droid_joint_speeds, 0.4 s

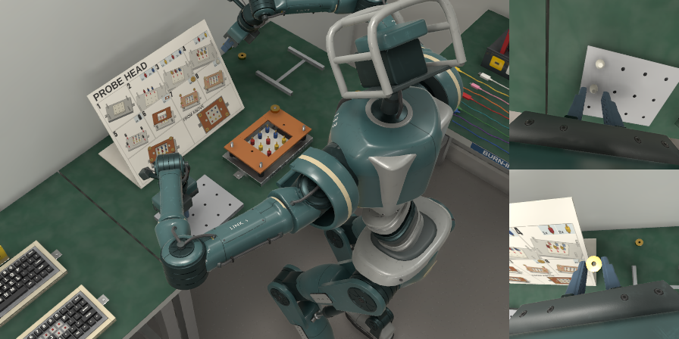R joints 97 28 -87 85 -107 75 -132, 613 -91 205, 52 11 -85, 20 -98 -1, 27. L joints 111 80 -122 120 -92 79 -141, 361 360 53, -1 0 -100, 0 -100 0, 28. Torso joints 331. Base. Camera -385 871 1357, 43 -45 -78, -74 -68 -1

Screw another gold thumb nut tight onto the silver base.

[0.04, -0.01, 0.09, 0.60, 0.10, 0.01, -0.01, 1.00, 0.00, 0.00, 0.00, 0.00, 0.00, 0.00, 0.00, 0.74, 0.000, 0.000, 0.000, 0.000]
